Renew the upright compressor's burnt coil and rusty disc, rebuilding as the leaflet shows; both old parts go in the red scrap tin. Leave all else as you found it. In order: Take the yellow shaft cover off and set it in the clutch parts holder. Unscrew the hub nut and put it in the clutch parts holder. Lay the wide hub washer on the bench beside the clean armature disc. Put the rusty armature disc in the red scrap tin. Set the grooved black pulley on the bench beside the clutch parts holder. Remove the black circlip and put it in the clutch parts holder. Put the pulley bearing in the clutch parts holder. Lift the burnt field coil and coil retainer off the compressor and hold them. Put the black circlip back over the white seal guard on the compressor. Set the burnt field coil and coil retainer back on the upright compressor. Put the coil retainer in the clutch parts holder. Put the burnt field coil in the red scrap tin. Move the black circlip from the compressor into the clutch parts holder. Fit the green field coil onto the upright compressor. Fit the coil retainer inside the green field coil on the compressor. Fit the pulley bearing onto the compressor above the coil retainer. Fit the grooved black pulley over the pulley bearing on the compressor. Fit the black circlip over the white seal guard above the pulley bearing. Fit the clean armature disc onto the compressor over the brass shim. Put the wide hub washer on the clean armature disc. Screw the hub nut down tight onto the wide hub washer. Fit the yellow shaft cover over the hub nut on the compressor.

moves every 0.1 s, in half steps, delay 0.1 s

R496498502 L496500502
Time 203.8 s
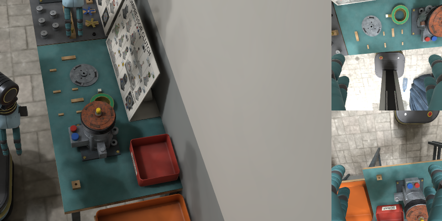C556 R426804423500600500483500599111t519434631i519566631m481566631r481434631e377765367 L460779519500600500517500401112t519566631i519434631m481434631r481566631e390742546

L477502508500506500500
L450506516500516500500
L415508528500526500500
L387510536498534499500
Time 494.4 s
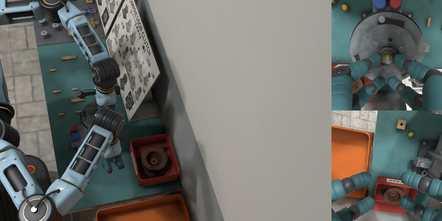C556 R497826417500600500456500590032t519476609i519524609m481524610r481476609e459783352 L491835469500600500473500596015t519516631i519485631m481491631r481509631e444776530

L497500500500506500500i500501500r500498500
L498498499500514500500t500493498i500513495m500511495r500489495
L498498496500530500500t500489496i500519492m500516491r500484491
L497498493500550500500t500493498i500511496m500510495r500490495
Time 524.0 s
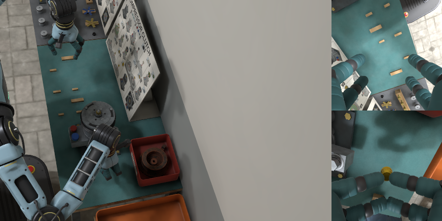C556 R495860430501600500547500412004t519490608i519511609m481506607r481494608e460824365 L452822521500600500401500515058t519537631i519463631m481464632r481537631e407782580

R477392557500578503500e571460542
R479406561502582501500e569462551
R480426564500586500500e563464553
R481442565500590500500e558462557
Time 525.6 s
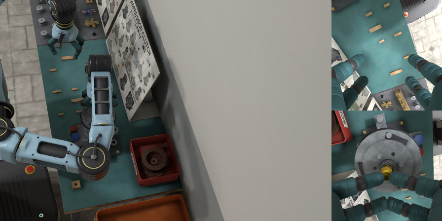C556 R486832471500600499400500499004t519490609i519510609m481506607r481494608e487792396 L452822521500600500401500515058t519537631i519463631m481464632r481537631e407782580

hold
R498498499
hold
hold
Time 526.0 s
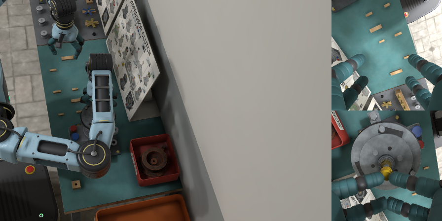C556 R486833473499600500400499507004t519490609i519510609m481506607r481494608e488791397 L452822521500600500401500515058t519537631i519463631m481464632r481537631e407783580

R498500499501500498500
hold
R499500494
R499504494
R499510494
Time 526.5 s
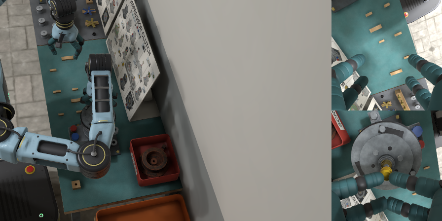C556 R486833473500600500400500507004t519490609i519510609m481506607r481494608e488791397 L452822521500600500401500515058t519537631i519463631m481464632r481537631e407783580

R498512496
hold
hold
hold
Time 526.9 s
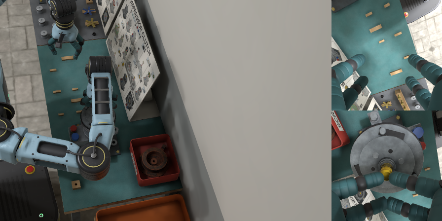C556 R486835472500600500400500507004t519490609i519510609m481506607r481494608e487791396 L452822521500600500401500515058t519537631i519463631m481464632r481537631e407783580

hold
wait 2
R498500496
hold
hold
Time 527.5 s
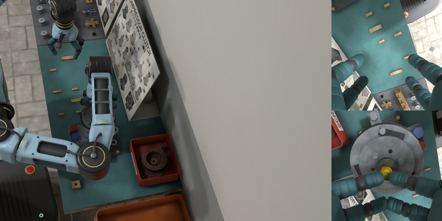C556 R486835472500600500400500507004t519490609i519510609m481506607r481494608e487791396 L452822521500600500401500515058t519537631i519463631m481464632r481537631e407783580

R498500499
hold
hold
Rt500508494i500487488m500489491r500511491
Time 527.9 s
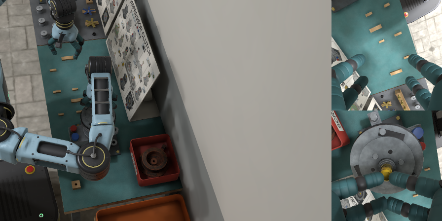C556 R486835472500600500400500507004t519490609i519510609m481506607r481494608e487791396 L452822521500600500401500515058t519537631i519463631m481464632r481537631e407783580

Rt500513489i500481480m500483483r500517483
Rt500514488i500480478m500482481r500518481
R498500499500498500500i500479478m500482482r500519481
Rt500514488
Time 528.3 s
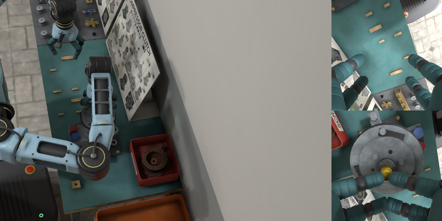C556 R486835472500600500400500507004t519490609i519510609m481505607r481495607e487792396 L452822521500600500401500515058t519537631i519463631m481464632r481537631e407783580

R498500499500500500500
R498504499
R498510499
R497514498
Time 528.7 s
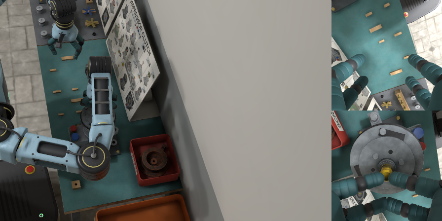C556 R486835472500600500400500506004t519490609i519510609m481505607r481495607e487792396 L452822521500600500401500515058t519537631i519463631m481464632r481537631e407783580

R498514496
hold
hold
hold
hold
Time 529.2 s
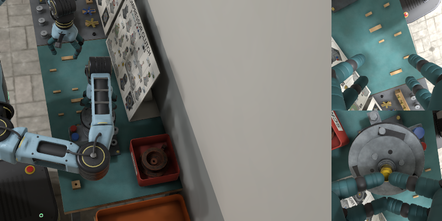C556 R486836472500600500400500507004t519490608i519510608m481505607r481495607e487792396 L452822521500600500401500515058t519537631i519463631m481464632r481537631e407783580

R498502496
R498492496
R498490496
R498488496
hold
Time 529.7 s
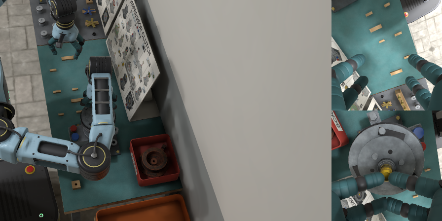C556 R486836472500600500400500507004t519490609i519510609m481505607r481495607e487792396 L453823521500600500401500515058t519537631i519463631m481464632r481537631e407783580

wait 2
R498492496t500508494i500488489m500490492r500510491
R498496496498502499500t500500499i500500499m500500499r500499500
R498496496498500499500t500498500i500502500m500502500r500498500
Rt500496500i500505500m500504500r500496500
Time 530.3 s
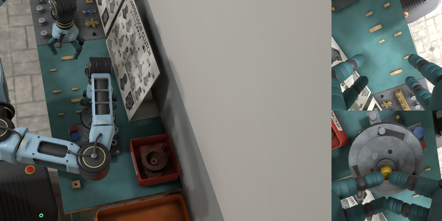C556 R486835472500600500400500507005t519489609i519510609m481506607r481493608e487792396 L452822521500600500401500515058t519537631i519463631m481464632r481537631e407783580

R500498497t500489500i500511500m500512500r500488500
R501498496t500481505i500518504m500520505r500480504
R499484473t500479509i500523509m500526511r500474511
R497470444t500484509m500521511r500479510
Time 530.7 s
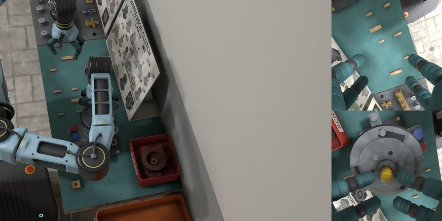C556 R486834470500600500400500507038t519471614i519526613m481523612r481477612e487791395 L453822521500600500401500515058t519537631i519463631m481464632r481537631e407783580

R495466409t500492505i500511506
R495472382
R495476367
R496478363
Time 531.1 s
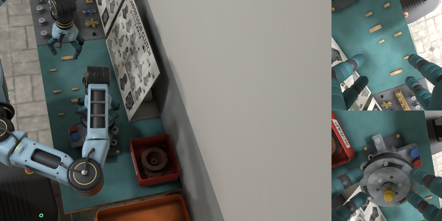C556 R486829452501600501400501507057t519464619i519537619m481536619r481464619e481790377 L452822521500600500401500515058t519537631i519463631m481464632r481537631e407783580

R496478363m500501500
R496480363
R496480363
R494480362
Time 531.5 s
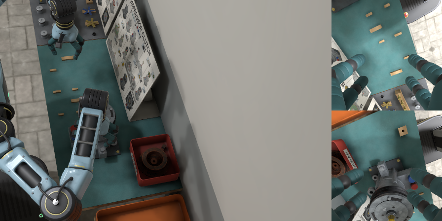C556 R486826432501600501400501507057t519464619i519537619m481536619r481464619e470789361 L452822521500600500401500515058t519537631i519463631m481464632r481537631e407783580

R494478362
R495480370
R494486411
R495492455
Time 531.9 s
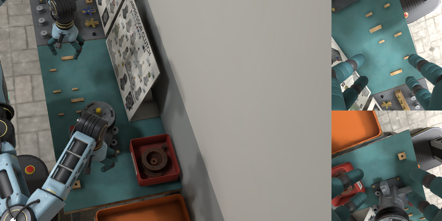C556 R486823406500600501400500507057t519464619i519537619m481537619r481464619e445787345 L452822521500600500401500515058t519537631i519463631m481464632r481537631e407783580

hold
hold
hold
hold
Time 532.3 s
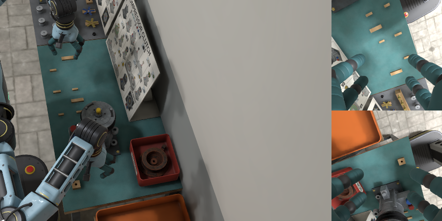C556 R486822405500600500400500507057t519464619i519537619m481537619r481464619e444787344 L453822521500600500401500515058t519537631i519463631m481464632r481537631e407783580

hold
hold
hold
R499498502
hold
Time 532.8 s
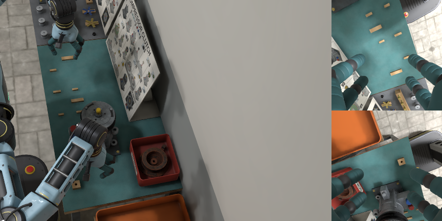C556 R486822405500600500400500507057t519464619i519537619m481537619r481464619e444787344 L452822521500600500401500515058t519537631i519463631m481464632r481537631e407783580

R497498500
hold
hold
hold
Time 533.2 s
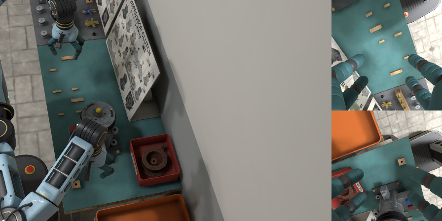C556 R486822405500600500400500507057t519464619i519537619m481537619r481464619e444787344 L452822521500600500401500515058t519537631i519463631m481464632r481537631e407783580

hold
hold
hold
hold
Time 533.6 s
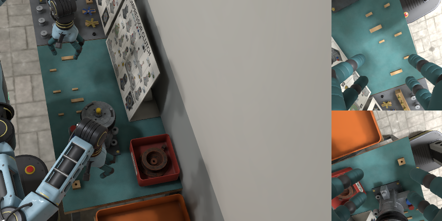C556 R486822405500600500400500507057t519463619i519537619m481537619r481464619e444787344 L452822521500600500401500515058t519537631i519463631m481464632r481537631e407783580

done
